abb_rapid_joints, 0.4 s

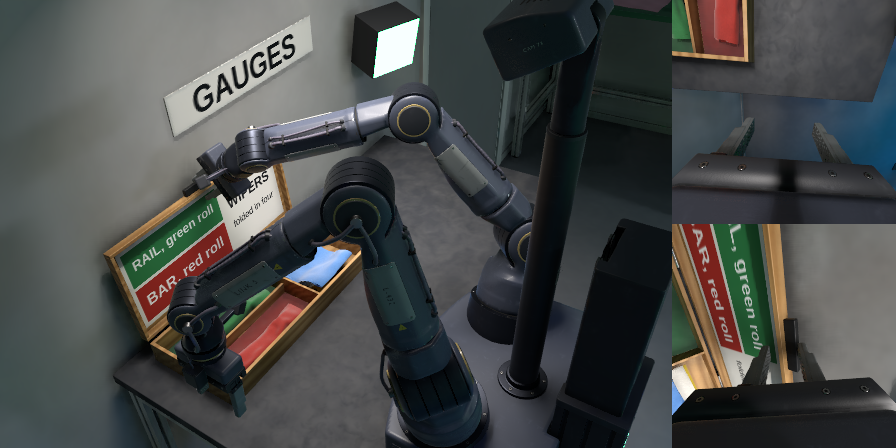R joints -35 51 -9 62 -51 39 -34, 709 28 302, 77 0 -64, 64 -1 77, 37. L joints -41 23 -76 108 7 55 -125, 374 369 182, 0 0 -100, -100 1 0, 78. Torso joints 492. Base. Camera -217 772 1068, 48 -62 -62, -82 -57 -7
T_ROB_R: MoveAbsJ [-35.1,51.2,-9.4,61.8,-51.0,39.0,-34.5], vmax, fine, tool0;
T_ROB_R: g_MoveTo 37.0;
T_ROB_L: MoveAbsJ [-41.4,23.4,-75.8,108.2,7.0,55.1,-125.0], vmax, fine, tool0;
T_ROB_L: g_MoveTo 78.4;
Set_torso [492.4];
Set_base [0.0,0.0,0.0];

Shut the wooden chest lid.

T_ROB_R: MoveAbsJ [-37.6,47.9,-11.0,68.1,-52.4,38.1,-30.9], vmax, fine, tool0;
T_ROB_R: g_MoveTo 36.6;
Set_base [0.2,0.0,0.0];
